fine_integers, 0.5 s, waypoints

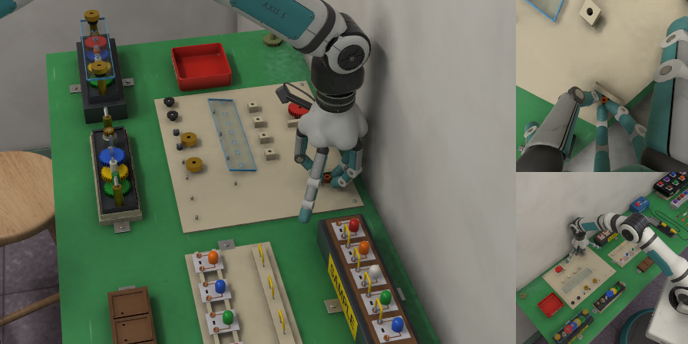R 701 -144 16, 0 0 -100, 81 -59 0, 13, tips 0 -14 147, 113 -37 129, 8 12 146, -9 12 146, -112 -37 130. Base. Camera 64 -922 904, 41 63 -66, 85 -53 1
70074,-14447,1567,-28010,-14226,21,1260,0,-1398,14656,11311,-3651,12900,783,1171,14636,-853,1214,14649,-11186,-3652,13009,0,0,0

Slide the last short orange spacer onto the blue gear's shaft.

70071,-14449,1560,-28005,-14232,21,613,0,-1301,14678,11307,-3640,12910,807,1080,14659,-320,366,14804,-11289,-3695,12940,-3,2,0
